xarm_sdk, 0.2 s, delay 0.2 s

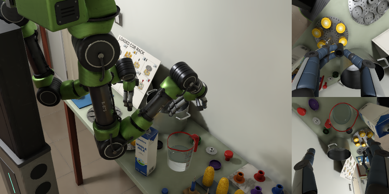R 445 -322 1167, 18 29 -94, -86 50 -1, 126, tips 0 -75 145, 12 74 147, -12 74 147. L 421 -11 1047, 1 0 -100, 82 57 1, 14, tips 0 15 145, 12 -16 147, -12 -17 146. Base. Camera -398 -859 1902, 61 55 -57, 69 -72 3
right.set_servo_cartesian([445.4, -321.6, 1166.7, -179.4, 20.3, -120.0])
right.set_gripper_position(850)
right.move_thumb(0.0, -75.4, 145.3)
right.move_index(11.5, 73.7, 146.7)
right.move_middle(-11.5, 73.7, 146.7)
left.set_servo_cartesian([421.4, -11.0, 1047.5, 179.6, 0.4, 124.5])
left.set_gripper_position(95)
left.move_thumb(0.0, 14.7, 145.0)
left.move_index(11.5, -15.9, 146.7)
left.move_middle(-11.5, -17.1, 146.5)
base.move(0.0, 0.0, 0.0)

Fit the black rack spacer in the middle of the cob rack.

right.set_servo_cartesian([444.8, -321.6, 1166.9, -179.4, 20.3, -120.0])
right.move_thumb(0.0, -75.9, 145.6)
right.move_index(11.5, 73.6, 146.8)
right.move_middle(-11.5, 73.6, 146.8)
left.set_servo_cartesian([382.8, -39.0, 1046.2, 179.6, 0.2, 122.9])
left.set_gripper_position(0)
left.move_thumb(0.0, 3.7, 141.0)
left.move_index(11.5, -4.9, 142.7)
left.move_middle(-11.5, -6.9, 143.2)
base.move(0.0, 0.1, 0.0)
